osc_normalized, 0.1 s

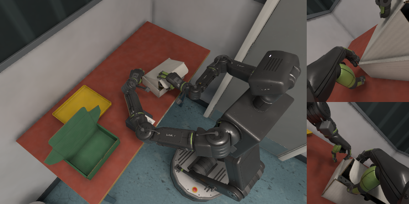R 500 53 1008, 62 4 -78, 78 5 62, 76, tips 15 1 124, 24 92 126, 6 92 125, -10 41 66, -21 39 60. L 654 103 942, 23 -36 -90, -49 76 -43, 34, tips 15 -22 124, 23 -71 125, 6 -71 125, -10 -40 66, -21 -39 59. Base. Camera 44 604 1969, 35 -37 -86, -68 -73 3

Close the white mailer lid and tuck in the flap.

[0.026, -0.001, -0.001, 0.000, 0.000, 0.000, -0.58, 0.000, 0.000, 0.000, 0.000, 0.000, 0.000, 0.000, 0.000, 0.000, 0.000, 0.000, 0.000, 0.000, 0.000, 0.000, 0.000, 0.000, 0.000, 0.000, 0.000, 0.000, 0.28, 0.000, 0.000, 0.000, 0.000, 0.000, 0.000, 0.000, 0.000, 0.000, 0.000, 0.000, 0.000, 0.000, 0.000, 0.000, 0.000, 0.000, 0.000]
